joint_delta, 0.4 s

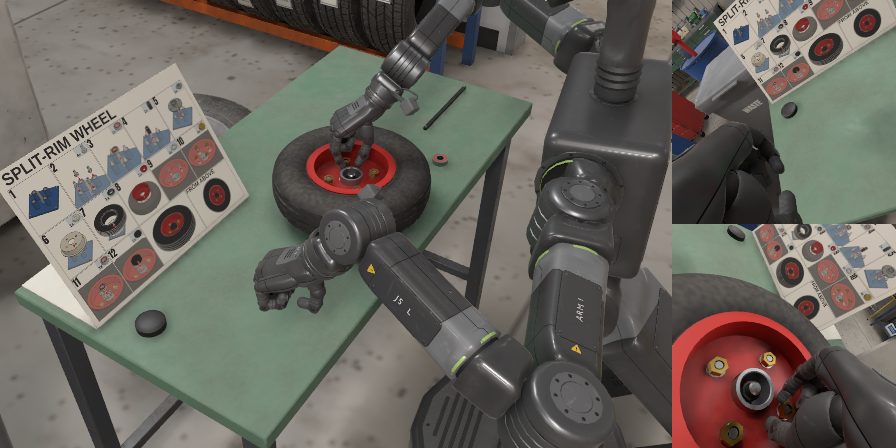R joints 110 36 -110 116 -115 50 -122, 464 -43 82, 0 0 -100, 82 57 1, 7, tips 17 32 124, 16 64 126, 6 44 74, -10 40 66, -21 39 60. L joints 101 100 -79 125 82 -71 28, 372 422 168, 0 0 -100, -100 0 0, 9, tips 18 -30 106, 18 -65 108, 6 -43 74, -10 -40 66, -22 -39 59. Torso joints 249. Base. Camera 43 1039 940, 29 -69 -66, -92 -39 0

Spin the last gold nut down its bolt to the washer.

R499519495477524483452501t499499500i499498499m500500500r500500500l500500500 L500499501502499498502501t500500500i500501500m500500500r500500499l500500499 B500500500
